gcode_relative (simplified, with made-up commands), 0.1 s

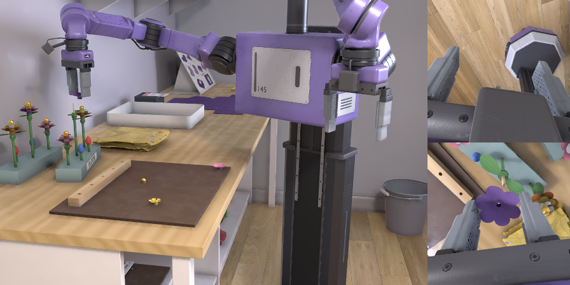R 483 -468 235, 0 0 -100, 3 -100 0, 49. L 455 402 254, 0 0 -100, 0 -100 0, 94. Base. Camera 1353 845 484, -72 -64 -26, -67 74 0

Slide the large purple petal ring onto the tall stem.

T1 G91 G1 X0.0 Y0.0 Z0.0 A0.0 B0.0 C0.0 S46.4
